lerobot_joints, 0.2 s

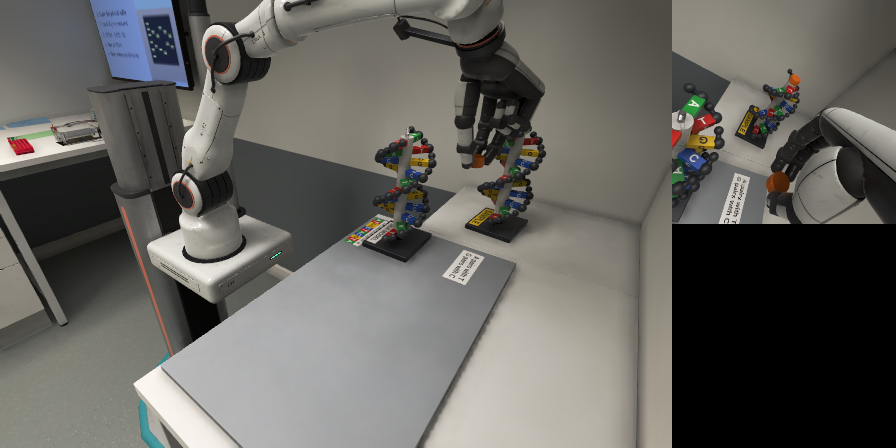R joints -6 24 59 4 100 -99, 658 195 1176, 1 0 -100, 27 96 0, 23, tips 21 44 176, 34 88 178, 8 88 177, -14 61 80, -31 59 72. Torso joints 446. Base. Camera 819 -453 1373, -52 70 -48, 80 59 -1
{"j1.pos": -5.9, "j2.pos": 23.8, "j3.pos": 58.6, "j4.pos": 3.7, "j5.pos": 99.5, "j6.pos": -98.9, "grip.pos": 17, "thumb_x.pos": 20.8, "thumb_y.pos": 43.9, "thumb_z.pos": 176.3, "index_x.pos": 33.8, "index_y.pos": 88.1, "index_z.pos": 178.1, "middle_x.pos": 8.3, "middle_y.pos": 87.7, "middle_z.pos": 177.5, "ring_x.pos": -14.1, "ring_y.pos": 61.4, "ring_z.pos": 79.7, "little_x.pos": -31.0, "little_y.pos": 59.2, "little_z.pos": 72.4, "t1.pos": 446.5, "forward.pos": 0.0, "left.pos": 0.0, "turn_left.pos": 0.0}

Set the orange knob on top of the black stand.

{"j1.pos": -7.2, "j2.pos": 26.6, "j3.pos": 50.5, "j4.pos": -2.2, "j5.pos": 116.8, "j6.pos": -113.9, "grip.pos": 6, "thumb_x.pos": 22.8, "thumb_y.pos": 60.6, "thumb_z.pos": 171.5, "index_x.pos": 32.5, "index_y.pos": 79.5, "index_z.pos": 175.7, "middle_x.pos": 8.1, "middle_y.pos": 80.4, "middle_z.pos": 174.6, "ring_x.pos": -14.5, "ring_y.pos": 61.1, "ring_z.pos": 79.7, "little_x.pos": -30.4, "little_y.pos": 59.0, "little_z.pos": 73.0, "t1.pos": 446.5, "forward.pos": -0.1, "left.pos": 0.0, "turn_left.pos": 0.0}
